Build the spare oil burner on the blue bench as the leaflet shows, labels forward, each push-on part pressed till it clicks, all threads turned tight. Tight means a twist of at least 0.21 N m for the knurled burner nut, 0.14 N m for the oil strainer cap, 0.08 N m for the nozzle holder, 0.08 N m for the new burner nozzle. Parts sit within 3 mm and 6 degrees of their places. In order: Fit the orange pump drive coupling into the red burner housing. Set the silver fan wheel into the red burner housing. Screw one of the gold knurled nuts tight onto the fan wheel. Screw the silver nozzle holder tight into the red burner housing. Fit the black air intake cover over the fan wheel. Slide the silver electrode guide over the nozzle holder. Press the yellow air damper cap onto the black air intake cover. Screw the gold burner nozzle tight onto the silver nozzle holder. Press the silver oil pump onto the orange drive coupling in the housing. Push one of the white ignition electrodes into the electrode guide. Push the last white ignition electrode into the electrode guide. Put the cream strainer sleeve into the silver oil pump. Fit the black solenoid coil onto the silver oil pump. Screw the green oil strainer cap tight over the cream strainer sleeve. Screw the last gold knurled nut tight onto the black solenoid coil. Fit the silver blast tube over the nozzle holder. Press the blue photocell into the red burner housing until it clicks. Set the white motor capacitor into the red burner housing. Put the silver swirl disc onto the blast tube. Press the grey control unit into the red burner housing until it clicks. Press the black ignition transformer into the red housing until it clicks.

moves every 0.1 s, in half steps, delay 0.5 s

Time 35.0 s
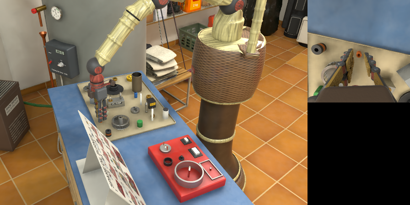C534 R438737564500600500436500577028e508597602

hold
hold
hold
hold
hold
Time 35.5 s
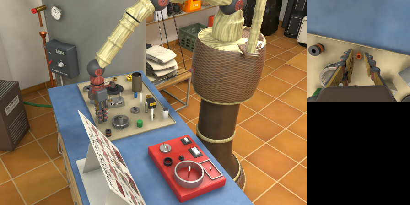C534 R438739564500600500436500577028e508598602

hold
hold
hold
hold
hold
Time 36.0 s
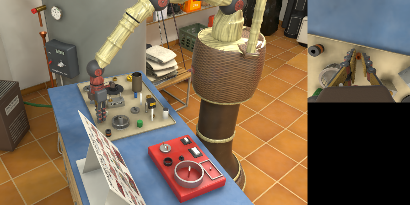C534 R438739564500600500436500577014e508599602

R504476502
R504456502
R502438501
R503438503
R501438503
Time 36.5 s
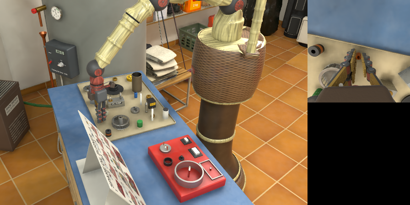C534 R438739564500600500436500577013e508599602

R504442502
R517450492
R535458478
R563468459
R583474444
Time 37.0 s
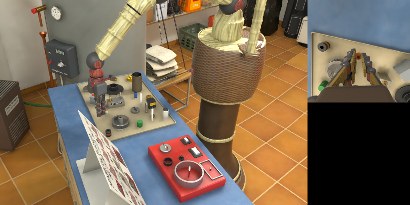C534 R438728564500600500436500577013e509590602

R593480435
R596484434
R595488436
R592488437
R593488435
